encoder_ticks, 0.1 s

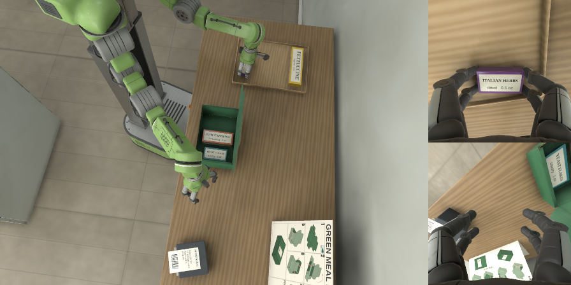R joints 32 2 80 32 52 -134 -57, 522 -459 975, 17 -5 -98, 26 97 0, 81, tips 18 -48 146, 18 49 147, -18 48 146, -18 -48 147. L joints -1 -35 87 47 42 -122 137, 449 190 824, 0 0 -100, 6 -100 0, 75, tips 19 46 147, 18 -45 147, -18 -44 147, -18 47 147. Torso joints 693. Base. Camera 645 -649 2089, -13 31 -94, 91 42 1
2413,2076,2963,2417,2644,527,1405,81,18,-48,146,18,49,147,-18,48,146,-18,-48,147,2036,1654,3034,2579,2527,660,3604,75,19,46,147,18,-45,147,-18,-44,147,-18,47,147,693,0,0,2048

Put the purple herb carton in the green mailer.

2413,2076,2963,2417,2644,527,1405,81,18,-48,147,18,48,147,-18,48,146,-18,-49,147,2036,1654,3034,2579,2527,660,3604,58,19,36,146,18,-30,145,-18,-28,145,-18,30,146,693,0,0,2048
